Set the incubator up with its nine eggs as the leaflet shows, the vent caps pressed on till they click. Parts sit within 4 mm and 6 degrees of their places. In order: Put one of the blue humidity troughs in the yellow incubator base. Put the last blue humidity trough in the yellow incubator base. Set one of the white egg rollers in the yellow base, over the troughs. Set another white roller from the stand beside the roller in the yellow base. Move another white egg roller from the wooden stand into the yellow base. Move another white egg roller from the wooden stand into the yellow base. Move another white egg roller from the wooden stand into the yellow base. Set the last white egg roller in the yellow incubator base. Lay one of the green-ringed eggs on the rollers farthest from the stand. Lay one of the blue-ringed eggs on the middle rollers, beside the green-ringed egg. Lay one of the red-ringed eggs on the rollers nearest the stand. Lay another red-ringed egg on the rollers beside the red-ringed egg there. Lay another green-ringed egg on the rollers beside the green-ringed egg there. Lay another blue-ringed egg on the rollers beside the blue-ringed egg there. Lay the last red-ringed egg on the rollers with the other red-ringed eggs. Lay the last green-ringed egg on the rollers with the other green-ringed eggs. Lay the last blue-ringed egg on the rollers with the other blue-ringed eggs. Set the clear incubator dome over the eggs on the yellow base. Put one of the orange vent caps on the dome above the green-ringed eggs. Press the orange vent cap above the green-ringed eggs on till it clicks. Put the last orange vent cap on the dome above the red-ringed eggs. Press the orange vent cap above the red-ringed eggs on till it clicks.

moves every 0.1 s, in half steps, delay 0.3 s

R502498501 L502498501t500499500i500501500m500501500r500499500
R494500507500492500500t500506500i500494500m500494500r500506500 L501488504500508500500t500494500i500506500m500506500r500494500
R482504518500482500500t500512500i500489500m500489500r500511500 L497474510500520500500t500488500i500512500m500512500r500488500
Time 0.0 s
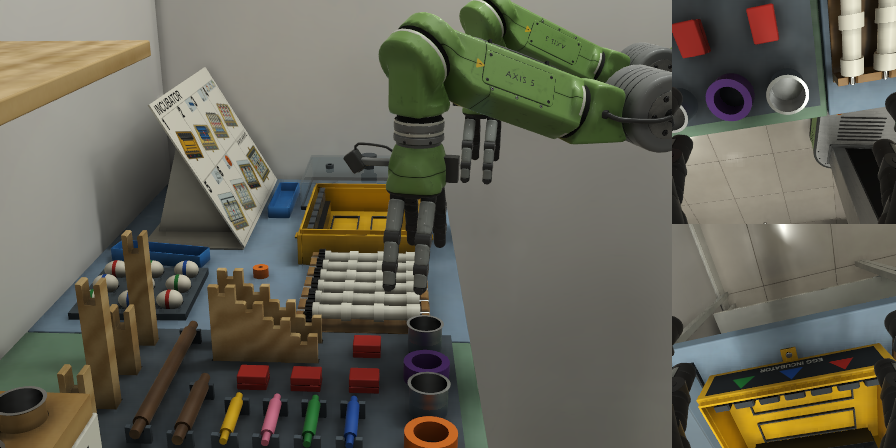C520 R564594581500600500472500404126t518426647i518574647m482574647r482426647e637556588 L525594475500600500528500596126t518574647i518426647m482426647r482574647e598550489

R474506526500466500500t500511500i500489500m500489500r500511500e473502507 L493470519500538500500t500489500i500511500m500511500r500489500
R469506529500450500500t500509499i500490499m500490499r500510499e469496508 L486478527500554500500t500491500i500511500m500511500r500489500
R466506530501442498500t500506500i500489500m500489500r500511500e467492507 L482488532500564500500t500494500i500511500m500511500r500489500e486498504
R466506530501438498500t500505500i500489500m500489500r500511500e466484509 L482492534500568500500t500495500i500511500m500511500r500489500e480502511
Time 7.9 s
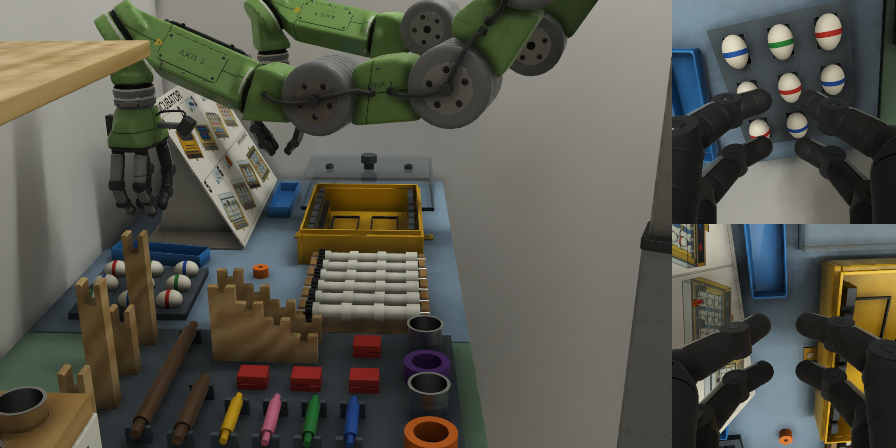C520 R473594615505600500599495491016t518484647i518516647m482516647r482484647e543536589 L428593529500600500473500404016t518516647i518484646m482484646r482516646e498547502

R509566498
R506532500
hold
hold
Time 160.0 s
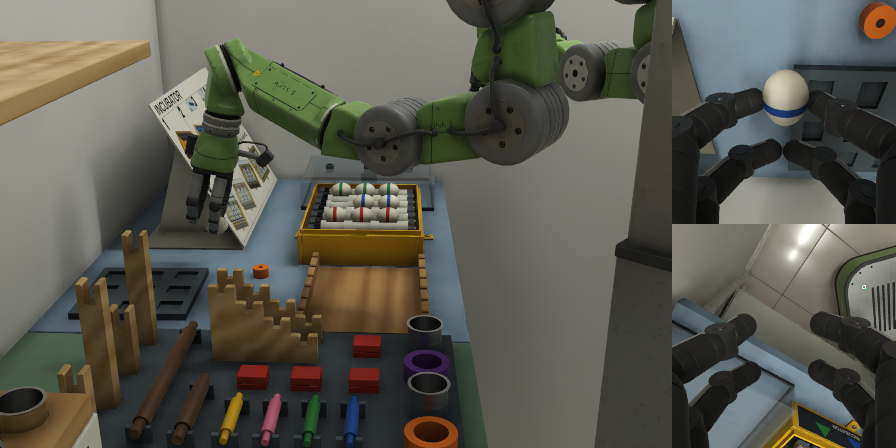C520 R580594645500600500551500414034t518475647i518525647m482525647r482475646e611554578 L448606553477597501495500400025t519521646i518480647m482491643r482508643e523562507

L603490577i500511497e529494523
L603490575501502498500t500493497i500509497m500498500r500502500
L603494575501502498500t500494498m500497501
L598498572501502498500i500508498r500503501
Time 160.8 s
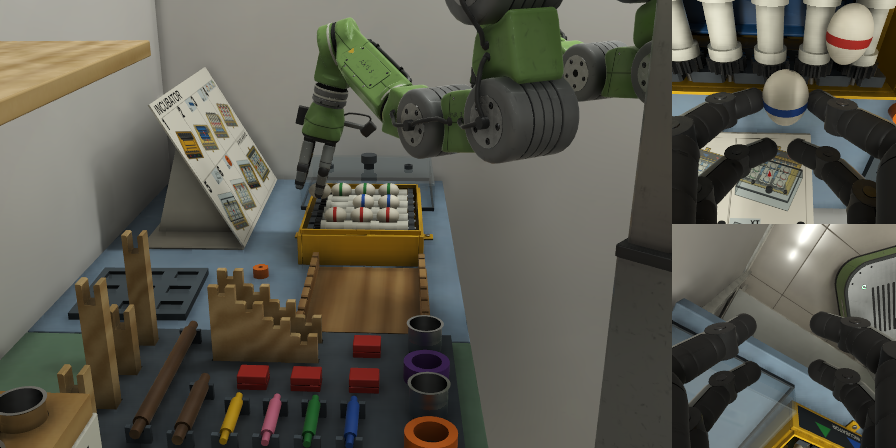C520 R580594646500600500551500414034t518475647i518525647m482525647r482475646e611554578 L491603584477597501493500400025t519521646i518480647m482488644r482511644e537559515

Lt500492497i500511496r500501500
Lt500493498m500498501r500502501
Li500510497
hold
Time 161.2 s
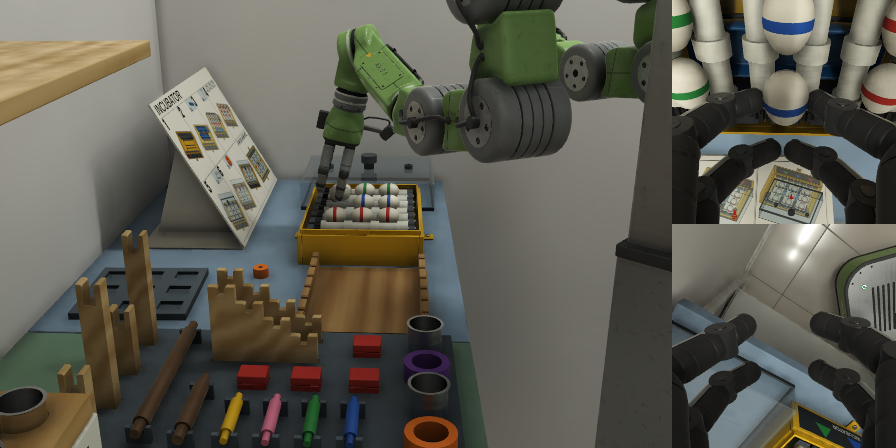C520 R580594646500600500551500414034t518475647i518525647m482525647r482475646e611554578 L497606589477597502492500400025t519521646i518480647m482491643r482508643e539560517

Lm500499500
L501498496
Lt500493498i500509497m500499500r500501500
hold
hold
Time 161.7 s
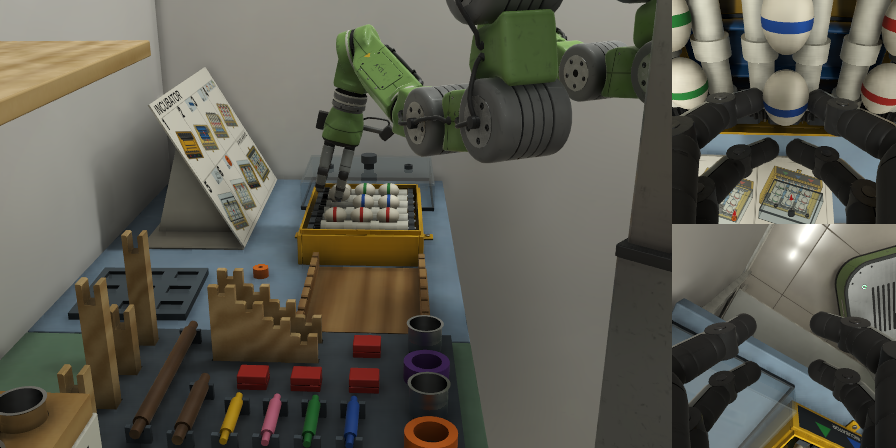C520 R580594646500600500551500414034t518475647i518525647m482525647r482475646e611554578 L497606589478597502492500400025t519521647i518480647m482489644r482510643e539560517

L496506499t500492498i500510497m500501500r500499500
L494516500t500492497i500511496m500501499
L496522499
L501522498i500511497
L501514496
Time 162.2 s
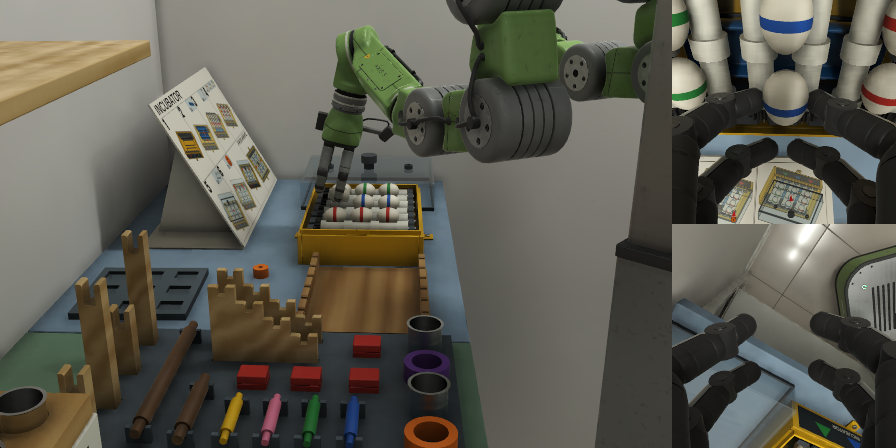C520 R580594646500600500551500414034t518475647i518525647m482525647r482475646e611554578 L497607589478597502492500400025t519521647i518480647m482489644r482510643e539560517

Lt500491497i500512496m500501500r500498499
Lt500490497i500513496m500502500r500497499
hold
hold
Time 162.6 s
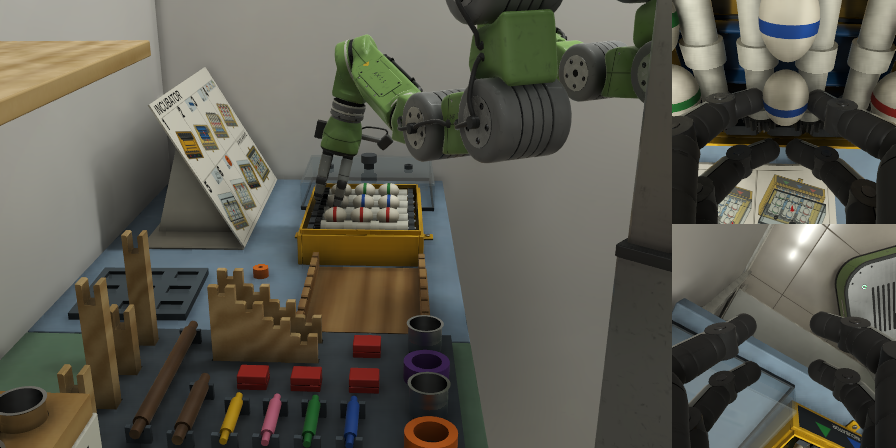C520 R580594646500600500551500414034t518475647i518525647m482525647r482475646e611554578 L496611589478597502492500400025t519521646i518480647m482490643r482509643e538562517

Lt500491497r500501500
Lt500492497i500511496m500499500
Lt500494498i500508497
Lt500498499i500503499
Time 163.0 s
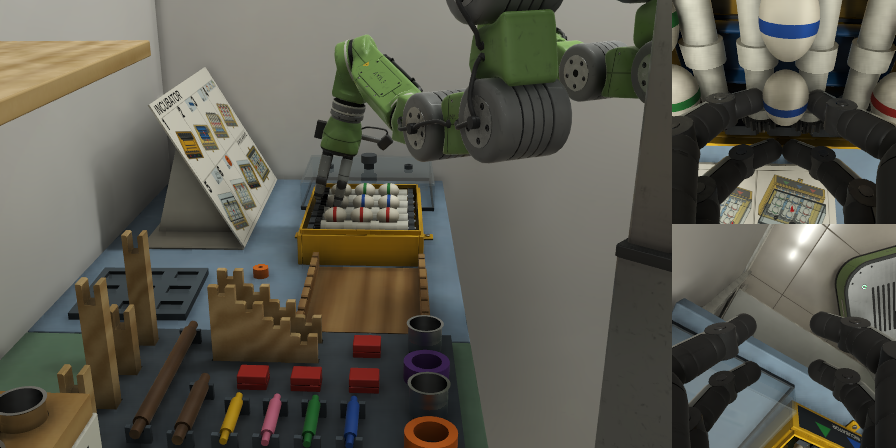C520 R580594646500600500551500414034t518475647i518525647m482525647r482475646e611554578 L496611589478597502492501400025t519521646i518480646m482491643r482507643e538562517

Lt500501500i500500501r500499500
Lt500501500i500499500m500499500r500501500
Lt500501500i500498500m500498500r500502500
Lt500502500i500497500m500497500r500503500
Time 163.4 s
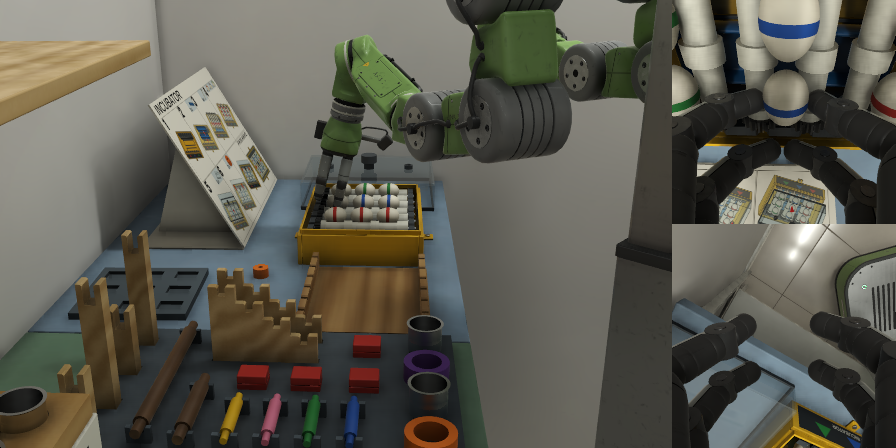C520 R580594646500600500551500414034t518475647i518525647m482525647r482475646e611554578 L496611589478597502492501400026t519522646i518480646m482491643r482508643e538562517

Lt500504500i500495500m500493501r500507501
Lm500489503r500512503
Lt500501500i500495501m500489503r500512503
Lt500499500i500498500m500492502r500510502
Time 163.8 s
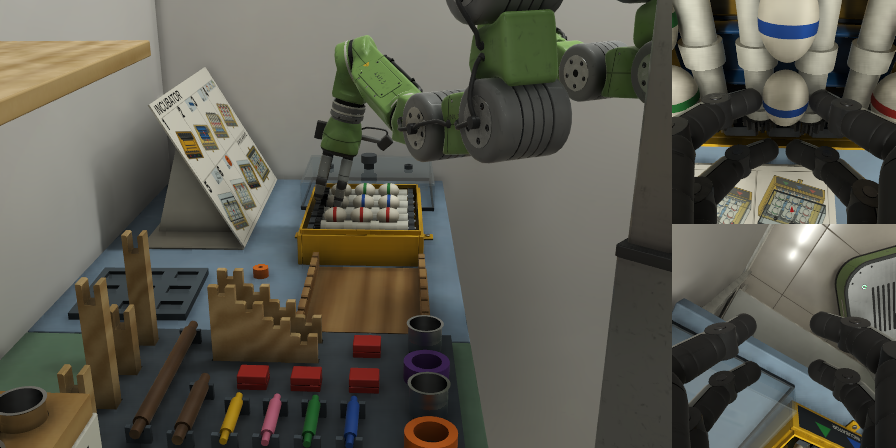C520 R580594646500600500551500414034t518475647i518525647m482525647r482475646e611554578 L496611589478597502492500400031t519524647i518477646m482488643r482510643e538562517

R497500497 L501496498i500501500m500495501r500506501
R475502499500496500500e488510513 L501482498e499496502
R449504502500488500500 L498468493r500502501
R417508507500474500500 L479458471501498498500
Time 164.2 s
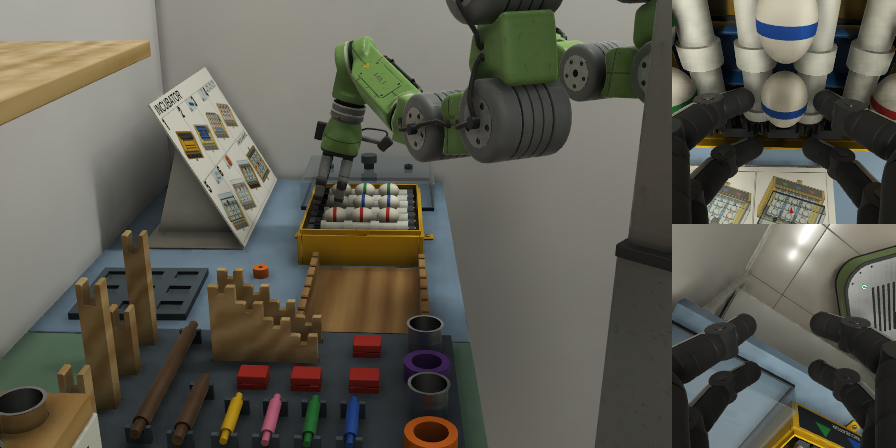C520 R580594646500600500551500414034t518475647i518525647m482525647r482475646e611554578 L496611589478597502492500400037t519526647i518473647m482477646r482523646e538562517

R393512509500462500500 L458454444501494496500m500499500
R381514508502458501500 L442470421502488492500
R377512507501456502500 L433488408501484490500
R377512508501454502500 L429500401501482488500
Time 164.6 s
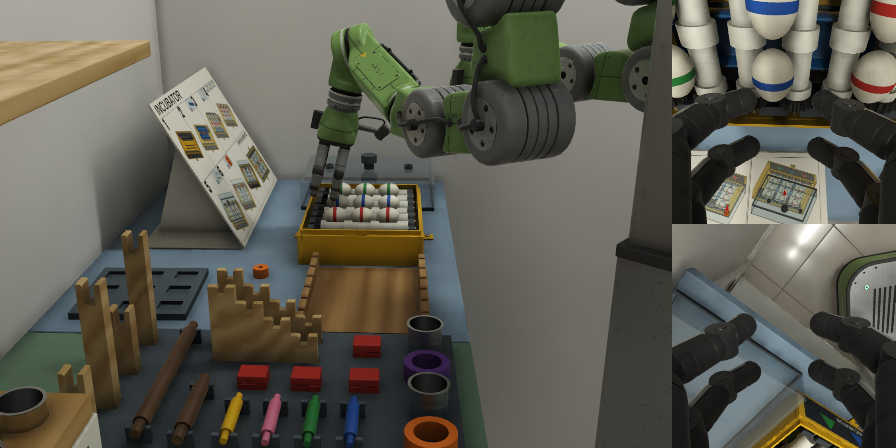C520 R568596647501600499562499421034t518475647i518525647m482525647r482475646e606555582 L494604586478598502493501400035t519525647i518474646m482475646r482525647e538560516

R379514509501454502500 L428502402501482488500
R379516509501456502500 L430502403499482487500
R385514509501460504500 L430500403499482489500
R409514507501474504500 L429500405499482489500
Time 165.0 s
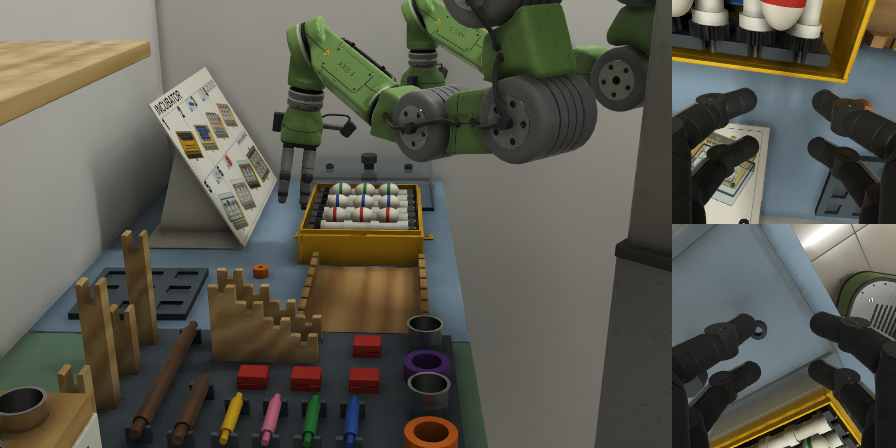C520 R542599650501600499583498445034t518475647i518525647m482525647r482475646e592553591 L479602567486599502504503400035t519525647i518474646m482475646r482525647e535559508

R436514505503488503500 L431502405499482489500
R468508501 L433506406499482489500
L437510409498484491500
L455520433499490496500
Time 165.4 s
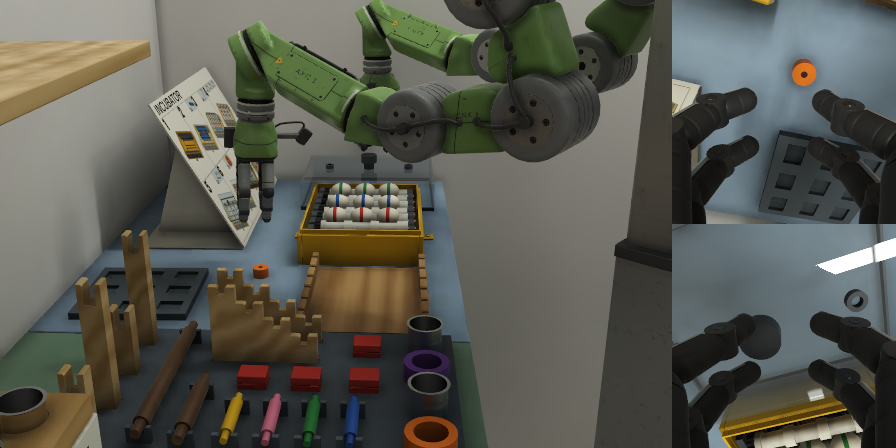C520 R521602652501600499594499466034t518475647i518525647m482525647r482475646e577548599 L464603547495600501517502402035t519525647i518474646m482475646r482525647e530557503

R504500499499500502500 L474526459
L490520483
hold
hold
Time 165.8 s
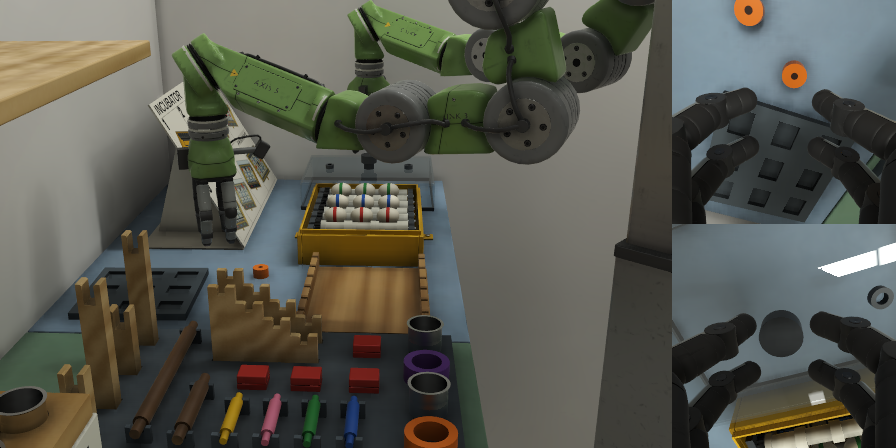C520 R518603652500600500594500466034t518475647i518525647m482525647r482475646e574548599 L452606531501600501527500404035t519525647i518474646m482475646r482525647e522556500

hold
hold
hold
hold
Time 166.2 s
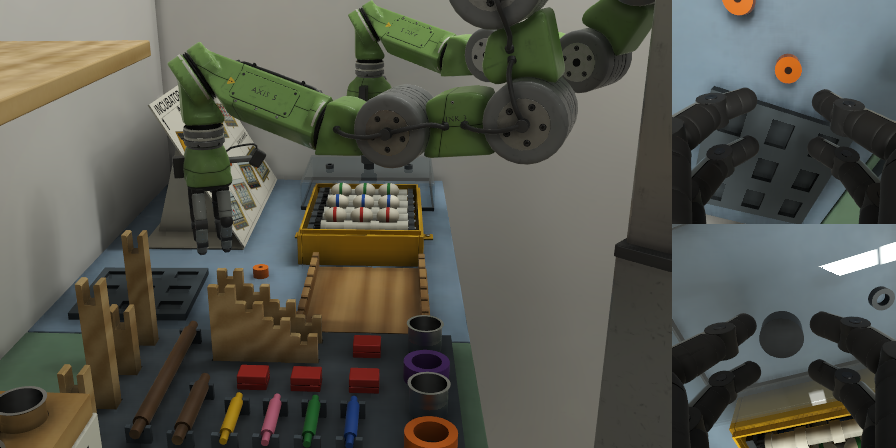C520 R518603652500600500594500466034t518475647i518525647m482525647r482475646e574548599 L451608530500600500526500404035t519525647i518474646m482475646r482525647e521557499

R504498499 L504498501
hold
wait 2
R500512500
R498526501502500499500
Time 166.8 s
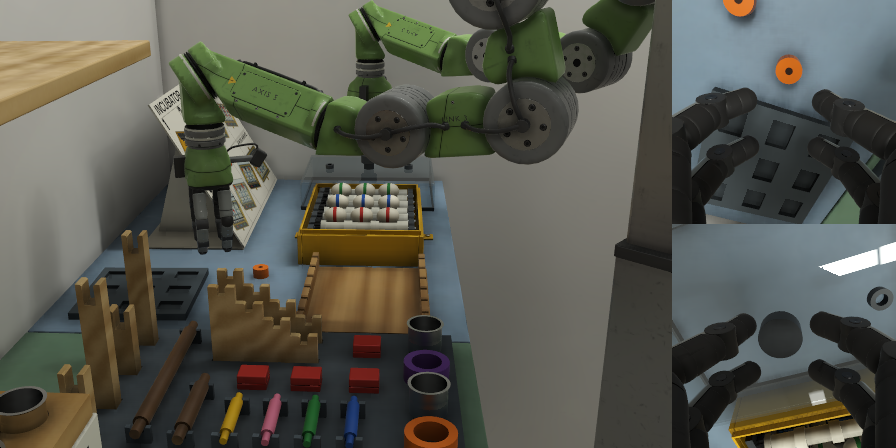C520 R518603652500600500594500466034t518475647i518525647m482525647r482475646e575548599 L452608530500600500526500404035t519525647i518474646m482475646r482525647e522557499

R498530501
R501526498
R503516497
hold
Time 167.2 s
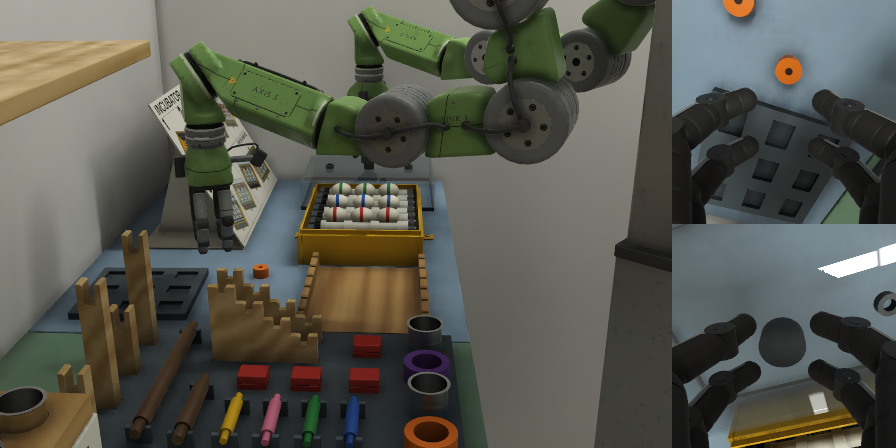C520 R517607653501600501594500466034t518475647i518525647m482525647r482475646e574549600 L452608530500600500526500404035t519525647i518474646m482475646r482525647e522557499

hold
Rt500504500i500497500m500497500r500502500
Rt500509500i500491500m500492500r500508500
Rt500512500i500487500m500488500r500512500
Rt500506500i500494500m500490500r500511500
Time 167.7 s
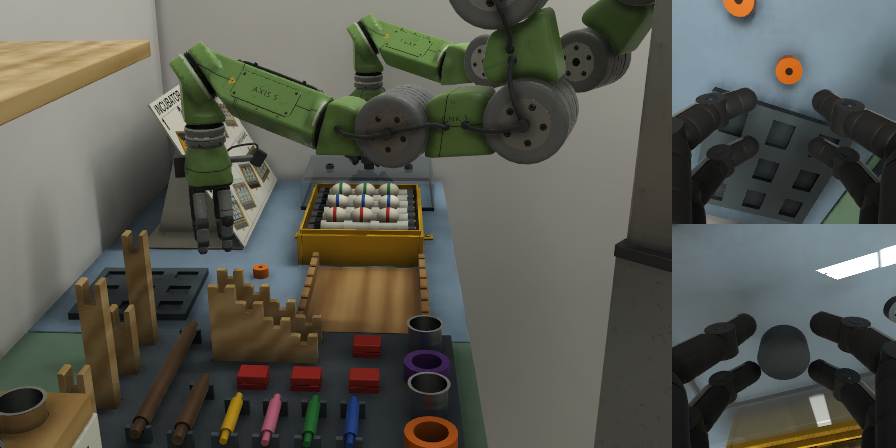C520 R517610652501600501594500466034t518475647i518525647m482525647r482475646e574551599 L452608530500600500526500404035t519525647i518474646m482475646r482525647e522557499

Rt500505500i500494500m500495500r500505500
Rt500504498i500495498m500496498r500503498
Rt500510496i500487495m500488495r500511495
Rt500512494i500483492m500483492r500516493
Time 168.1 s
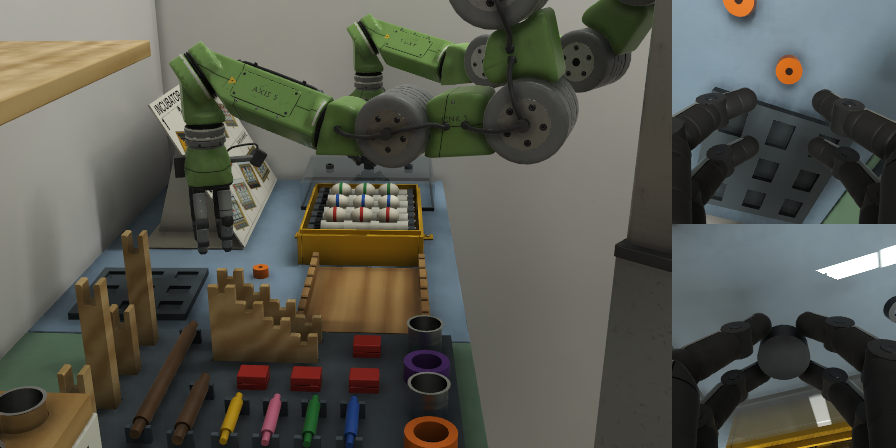C520 R517610652501600501594500466014t518485647i518515647m482516647r482484647e574551599 L452608530500600500526500404035t519525647i518474646m482475646r482525647e522557499

R502494499t500509496i500487494m500487494r500512495
R502480499m500488495r500512495
R501458498t499508496i500487494m500486494r500514494
R502430492t499510496i500484493m500483493r500517493
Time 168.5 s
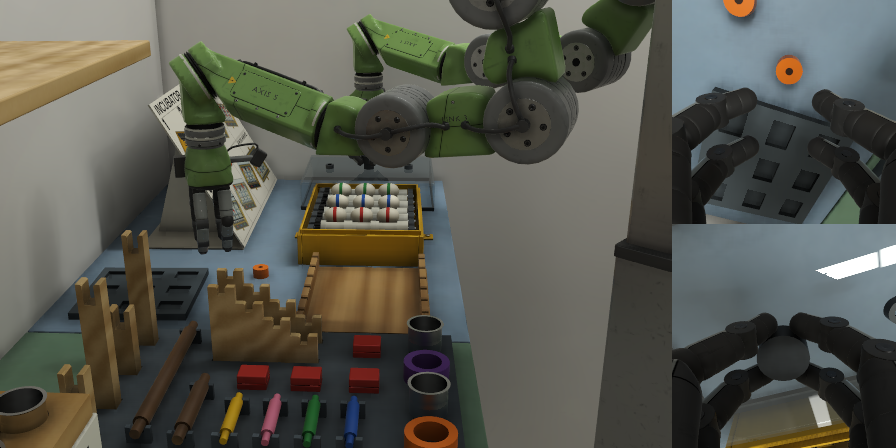C520 R517610652501600501594500466007t519489645i518511646m482513646r482486646e574551599 L452608530500600500526500404035t519525647i518474646m482475646r482525647e522557499

R504408480t499512494i500482491m500481491r500519491
R505404462i500481491m500480491r500520491
R505412445m500481491
R507428433498508499500i500482491r500519491
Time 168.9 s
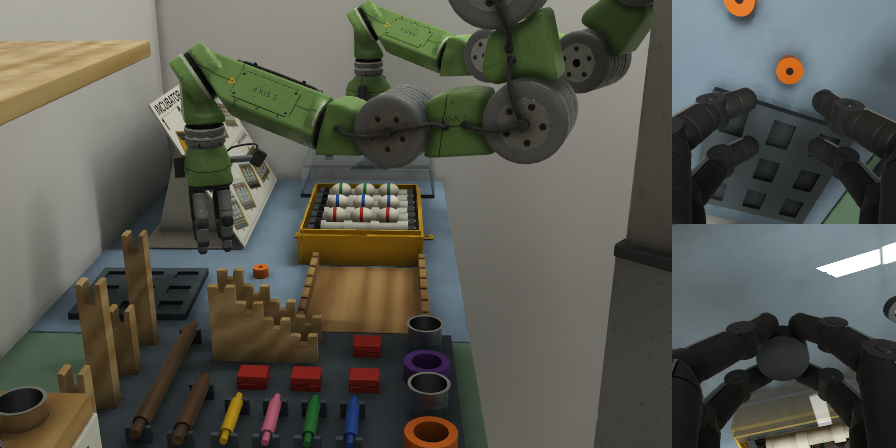C520 R517600652500600501594500466005t519490645i518511645m482513646r482486646e574548599 L452608531500600500526500404035t519525647i518474646m482475646r482525647e522557499

R507442431498518499500
R505458439498528499500
R504468449498534499500e505482474
R501474454498536499500
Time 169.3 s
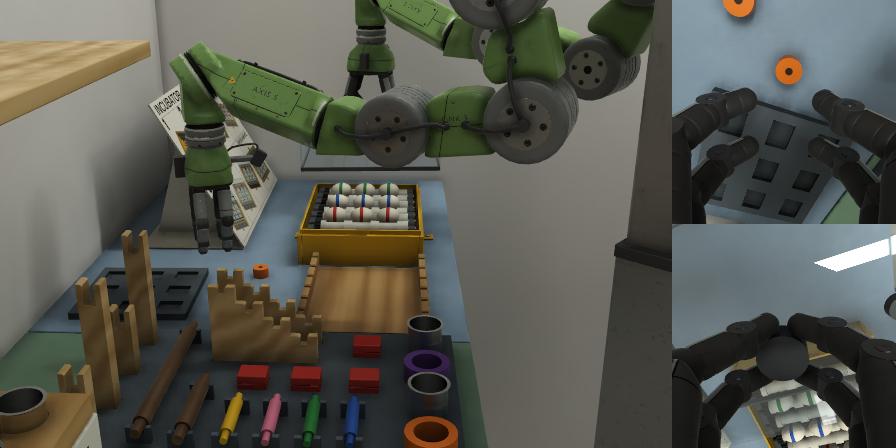C520 R518584640500600501593500463005t519490645i518510645m482512646r482487646e576542593 L452608530500600500526500404035t519525647i518474646m482475646r482525647e522557499

R498476456500538500500e502476478 Le493518502
R496478457500538500500
R493476459498538499500
R489476459498538499500 L502498499
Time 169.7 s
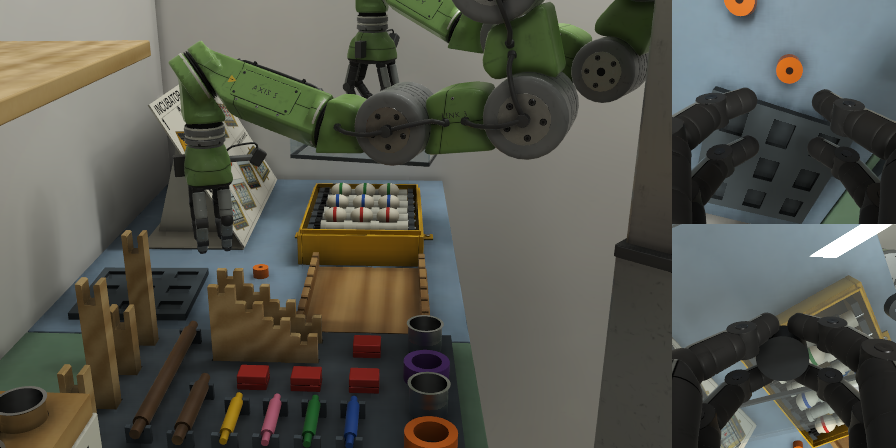C520 R518578630500600501581501442005t519490645i518510645m482512645r482487646e578539587 L452608530500600500526500404035t519525647i518474646m482475646r482525647e522557499

R487478459500536500500
R482480460500536500500e489488487
R481484459500536500500e487488486
R483492458500538500500e489496487
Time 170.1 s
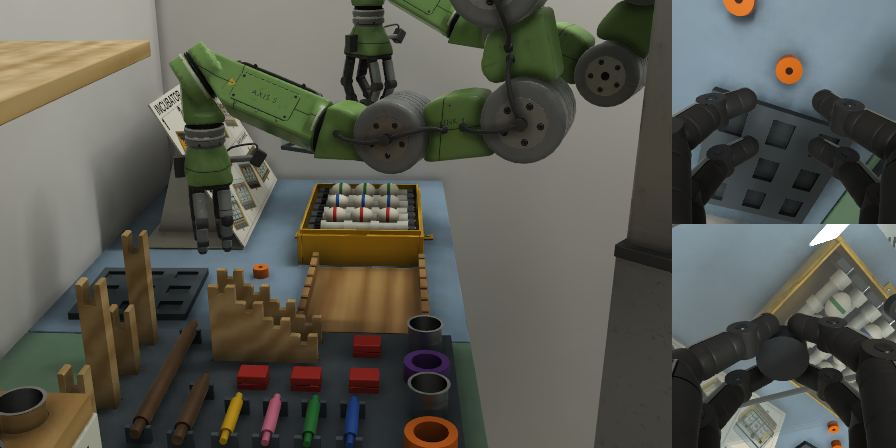C520 R516574621500600500562500421005t519490645i518510645m482512645r482487646e578537583 L452608530500600500526500404035t519525647i518474646m482475646r482525647e521559500

R487500457500538500500e492504483
R492508456498536501500e499508483
R496514457498536501500e503514482
R501520459500536500500e505520483 Le498500501
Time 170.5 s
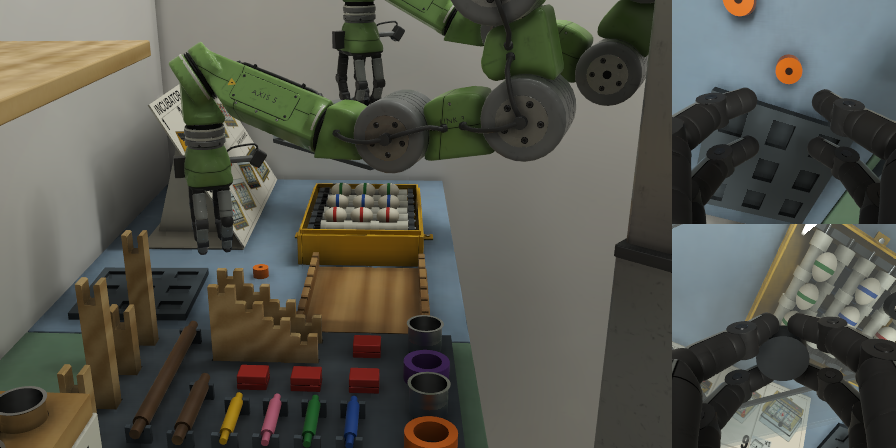C520 R511572613501600501538500408005t519490645i518510645m482512645r482487646e576535579 L452608530500600500526500404035t519525647i518474646m482475646r482525647e521559500

R505522460500538500500
R507524462500538500500e511522482
R508526465500536500500
R510528465500536500500
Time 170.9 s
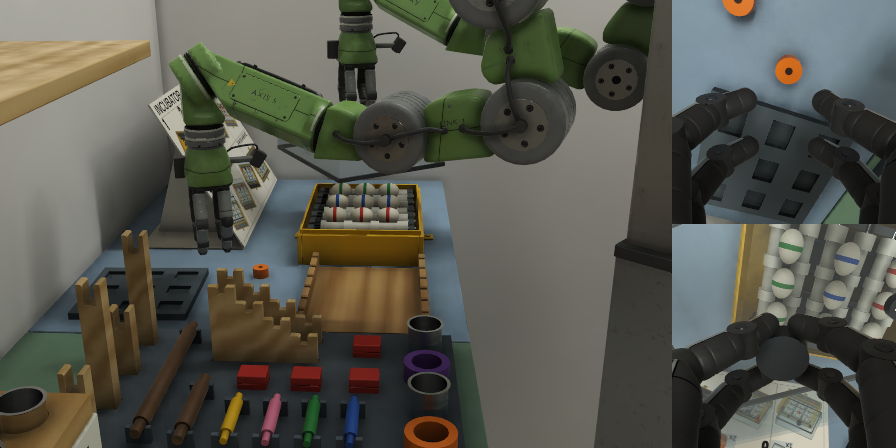C520 R510576604500600500513500401005t519490645i518510645m482512645r482487646e577538575 L452608530500600500526500404035t519525647i518474646m482475646r482525647e521559500

R512530466499538502500e513530485 Le498498501
R511532462499536502500
R511532462500532500500
R510532465498520499500e515520485
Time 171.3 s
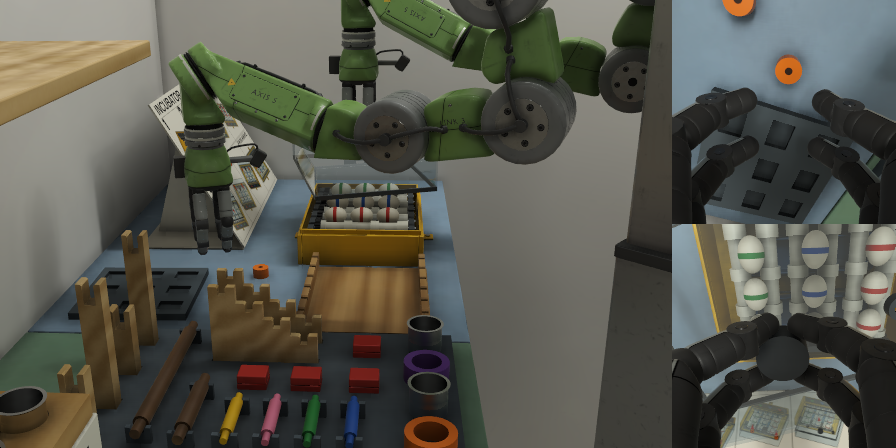C520 R511583596500600500486500401005t519490645i518510645m482512645r482487646e579544571 L452608530500600500526500404035t519525647i518474646m482475646r482525647e521559500

R510526474498510499500e516508488
R507512483 Le498504501
R504504493
hold
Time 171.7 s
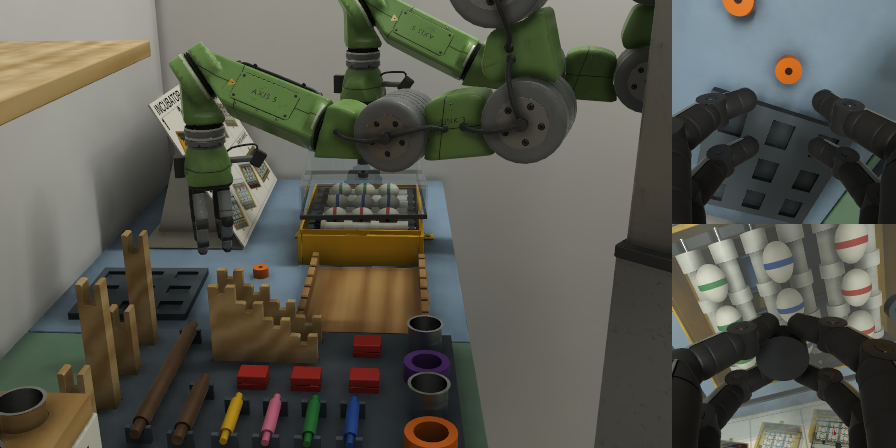C520 R512590589500600500467500406005t519490645i518510645m482512645r482487646e583551568 L452608530500600500526500404035t519525647i518474646m482475646r482525647e521559500

hold
R502502501501504502500
R502508501501508502500
R502510501
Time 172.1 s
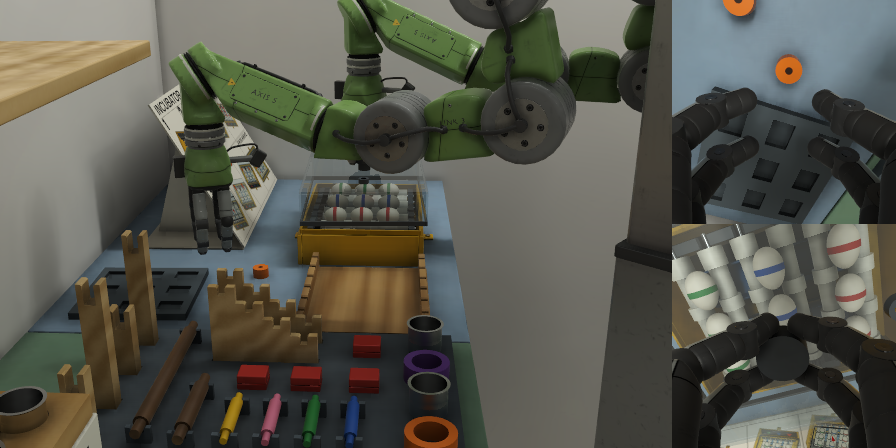C520 R513592588500600500466500406005t519490645i518510645m482512645r482487646e584551567 L451608530500600500526500404035t519525647i518474646m482475646r482525647e521559500

R502508501
R504510501502500501500
R504508499
R502504499
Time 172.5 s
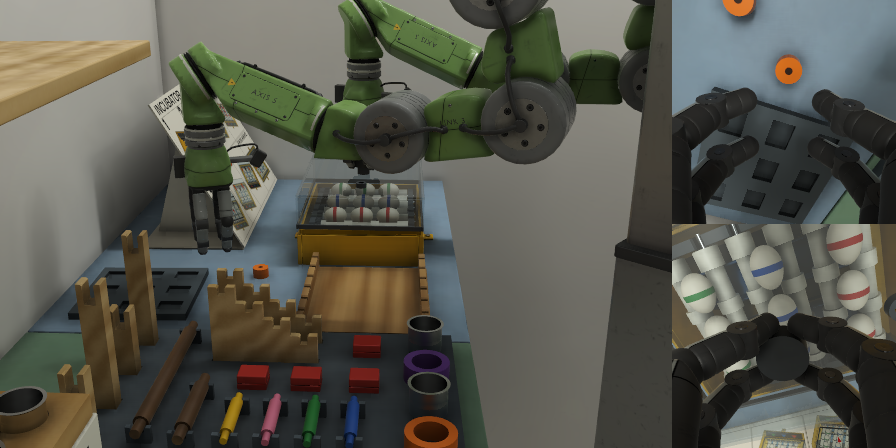C520 R512594588499600500463500407005t519490645i518510645m482512645r482487646e584553567 L452608530500600500526500404035t519525647i518474646m482475646r482525647e521559500

hold
hold
R504500499t499511495i500483492m500482492r500518492 Lt500498500i500502500m500502500r500498500
Rt499505497i500490495m500489495r500512495 Lt500497499i500504499m500504499r500495499
Rt499494500i500504499m500502499r500499499 Lt500498500i500502500m500502500r500498500
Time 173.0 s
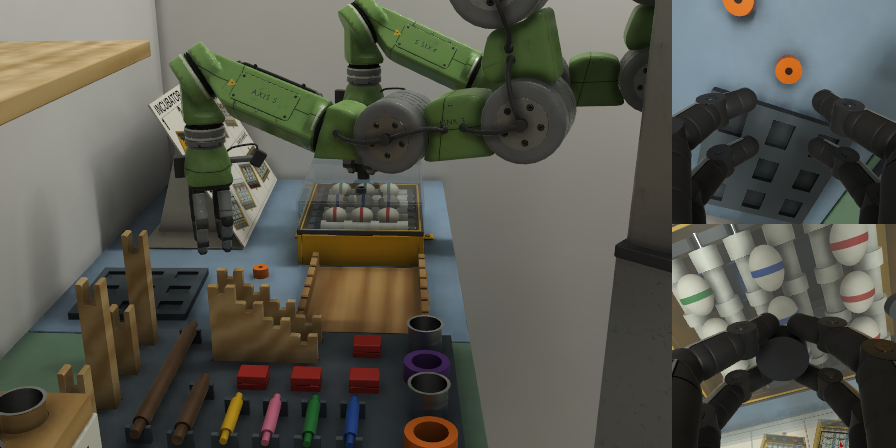C520 R512596588499600501463501407005t519490645i518510645m482512645r482487646e584555567 L452608530500600500526500404035t519525647i518474646m482475646r482525647e521559500

Rt499486502i500513501m500512501r500490501 Lt500498499i500503499m500503499r500496499
Rt499486502i500515502m500513501r500488501 Lt500494499i500508498m500508498r500492498
Rt500488501i500514502m500512501r500488501 Lt500500501i500500501m500499501r500501501
Rt500496501i500506501m500505501r500495501 Lt500502501r500503501
R502498501t500499500i500501500m500501500r500499500 Lr500505501
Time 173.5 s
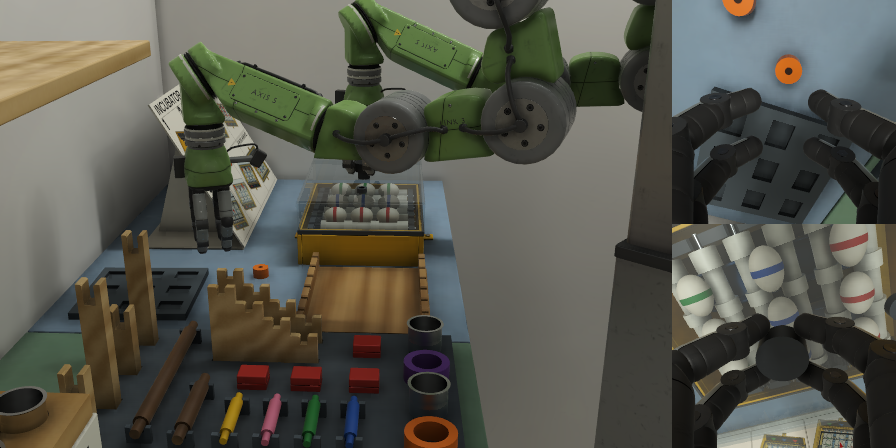C520 R512596588499600501463501407021t518481646i518517645m482518646r482482646e584555566 L452608530500600500526500404028t519522646i518478646m482478646r482521646e521559500

R502496501t500502500m500499500r500501500 L502500499500498500500i500498500
R502482501 L504504499498490501500
R505466504t500501500 L507508498495480505500
R511442526 L507514496491466508500
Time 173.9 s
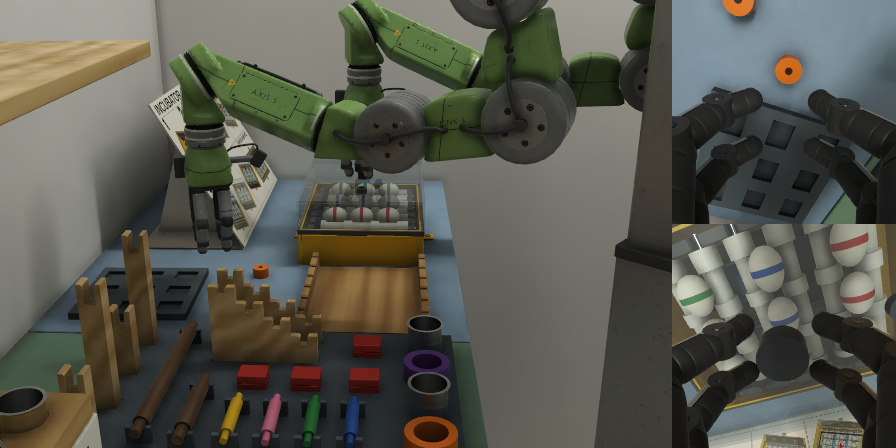C520 R512596588499600501463501407036t518474647i518526647m482526647r482474647e584555566 L452608530500600500526500404029t519523647i518478647m482477647r482523647e521559500

R519430556 L508516494488454511500
R530444585 L510518495487448515500
R540470607 L511520497487448517500
R552496615 L509520496489450518500
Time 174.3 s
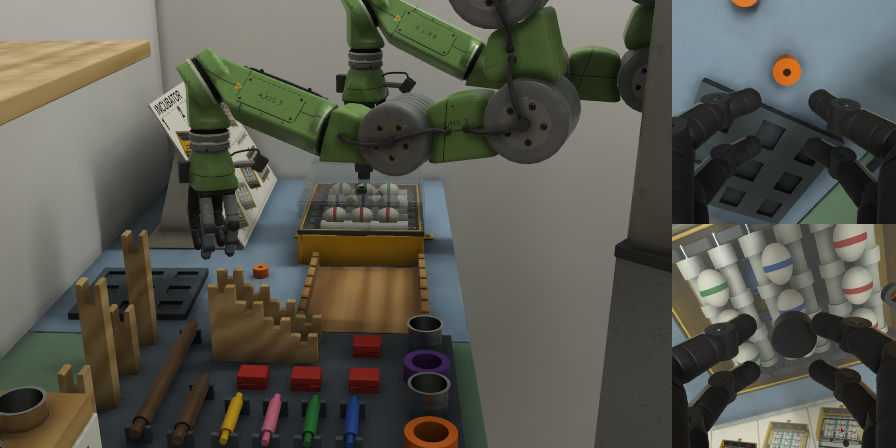C520 R513587591499600501463501407035t518475647i518526647m482525646r482474647e584551567 L452611529497600495544497410030t519523647i518477646m482477647r482523647e523560500

R560514611500502500500 L507518496491454516500
R568526603500516500500 L510522495494466513500
R574530596502530501500 L510522493498480508500
R583534588502542499500 L508514494499492504500
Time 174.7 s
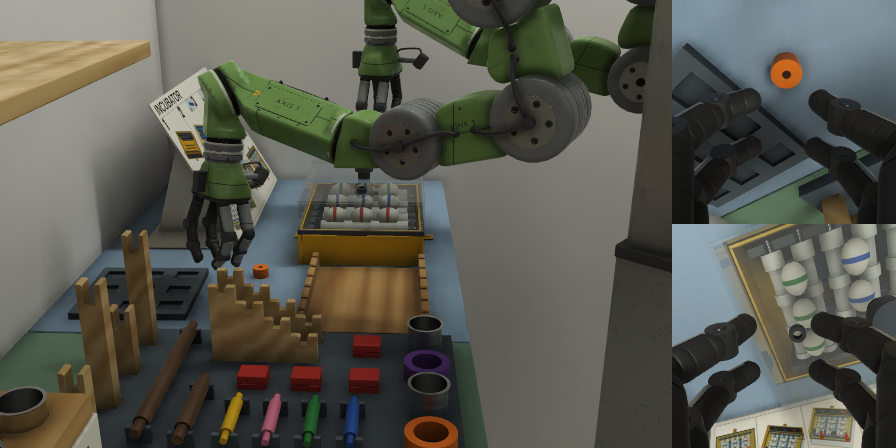C520 R522583613499600500463500407035t518475647i518526647m482525646r482474647e586544575 L453615528489598484574497433030t519523647i518477646m482477647r482523647e527562500

R591534582501548498500
R597534576500550500500
R599536570500550500500
R594548562501550498500
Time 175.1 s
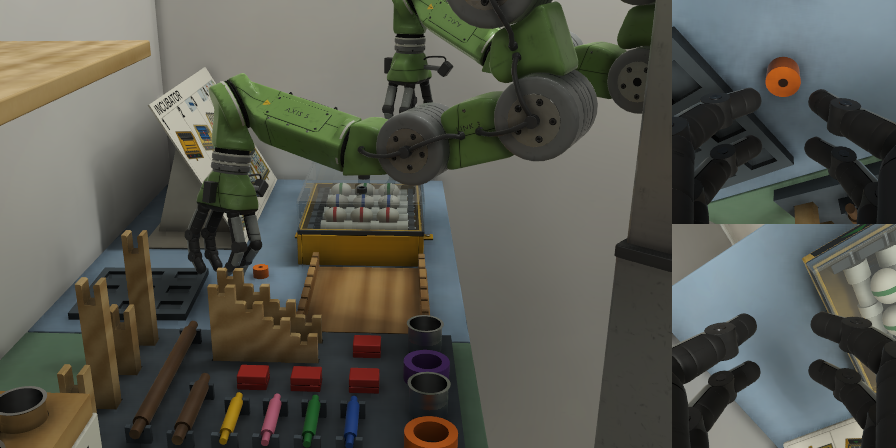C520 R538589633499600500442500418035t518475647i518525647m482525646r482474647e592549582 L455619527486597480582500443030t519523647i518477646m482477647r482523647e529564500

R585558553501546498500e530536513 Le498498501
R558562535501530498500e515518504 Le498506501
R529554516501514498500
R509532505
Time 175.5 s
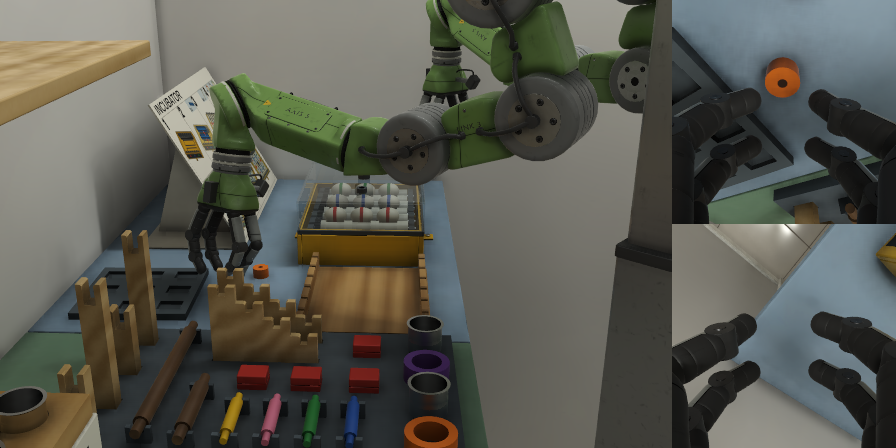C520 R558599647499600500417499444035t518475647i518525647m482525646r482474647e600556586 L455619527486597480582500443030t519523647i518477646m482477647r482523647e529564500

R502510499
R501500498502500501500
hold
hold
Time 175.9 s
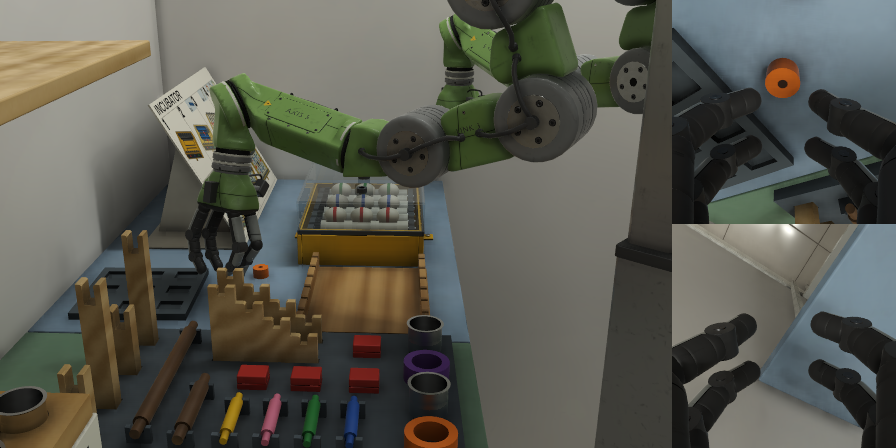C520 R564608651500600499412500453035t518475647i518525647m482525646r482474647e603560586 L455619527486597480582500443030t519523647i518477646m482477647r482523647e529565500

L501516498
L498530499499498502500
L498534499
L498526499
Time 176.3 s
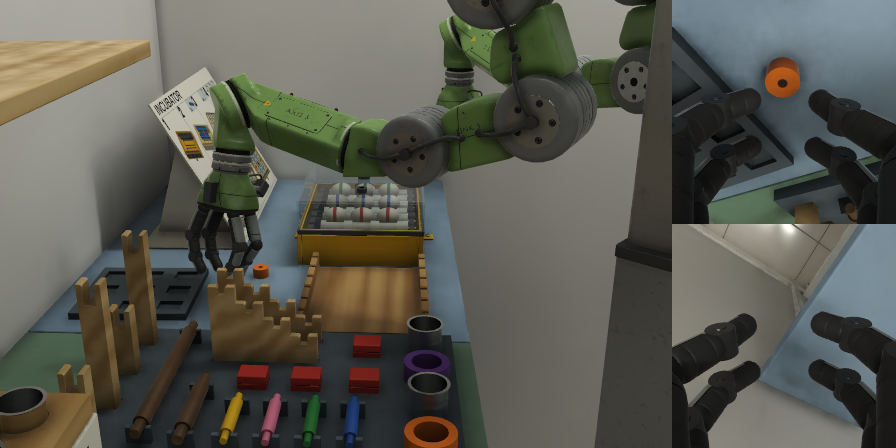C520 R564608651500600500412500453035t518475647i518525647m482525646r482474647e603561586 L455619527486597480582500443030t519523647i518477646m482477647r482523647e529564500

L501514498502500501500
L502504499
hold
hold
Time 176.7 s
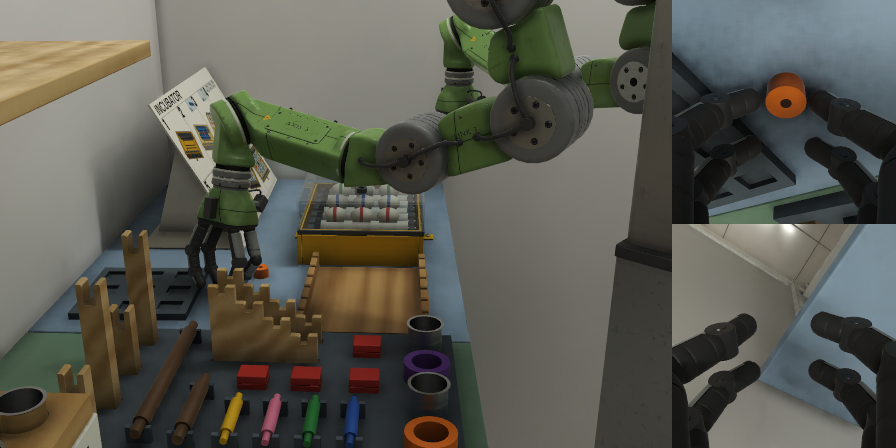C520 R564608651500600500412500453035t518475647i518525647m482525646r482474647e603561586 L454626527486597480583500444030t519523647i518477646m482477647r482523647e529567500

Lt500497500i500502500m500503500r500497500
Lt500495500i500505500m500506500r500495500
Lt500495500
Lt500496500i500505500m500505500r500495500
Lt500496498i500505498m500505498r500495498
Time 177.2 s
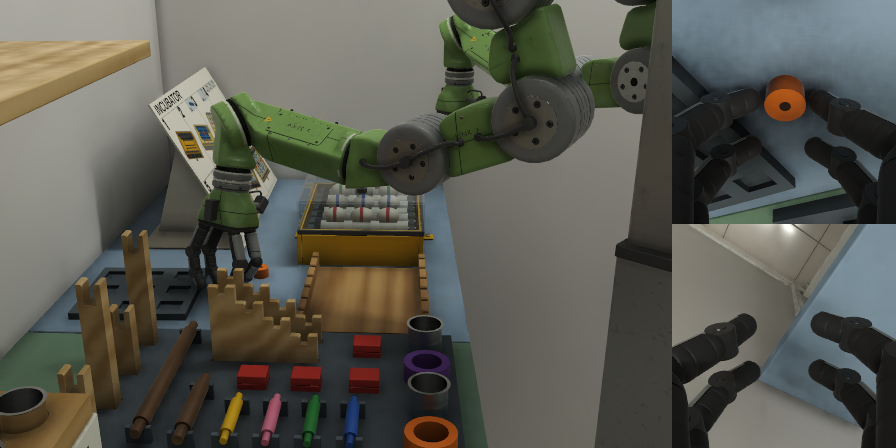C520 R564608651500600500412500453035t518475647i518525647m482525646r482474647e603561586 L454626527486597480583501444029t519523647i518477646m482477647r482523647e529567500

Lt500492497i500511496m500510496r500490496
L501496498t500489496i500516494m500514494r500487495
L501476498i500516494r500490496
L504452501500502500500t500488496i500517494m500508497r500492497
